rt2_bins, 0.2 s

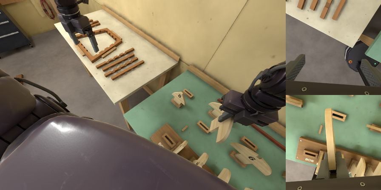R 368 -149 270, 0 1 -100, -1 -100 -1, 9. L 405 484 331, 0 0 -100, 0 -100 0, 110. Base. Head 28 57. Camera 115 34 645, 47 25 -84, 47 -88 0

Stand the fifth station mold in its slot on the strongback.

0 124 126 129 128 128 130 255 128 128 128 128 128 128 0 128 128 128 128 128
